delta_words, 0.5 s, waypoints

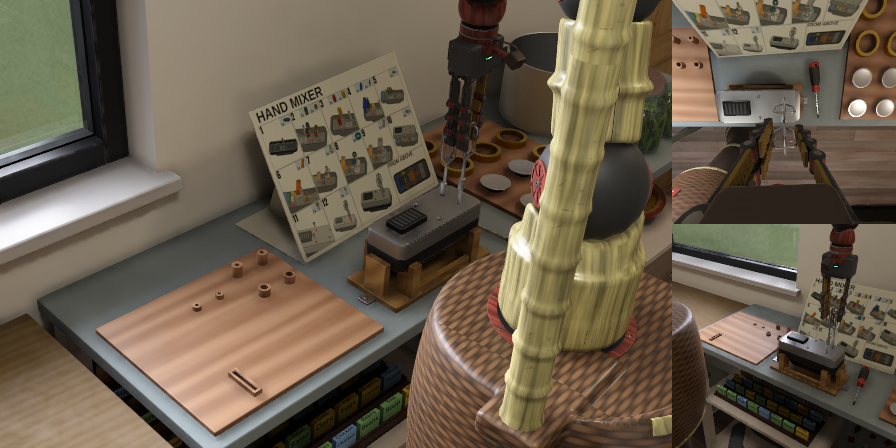R 264 767 1480, 0 100 -1, 68 0 73, 35. Base. Camera 1038, 2 55 84, 100 -5 0

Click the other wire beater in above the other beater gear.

R down 12 away 2 close 9 B500500500
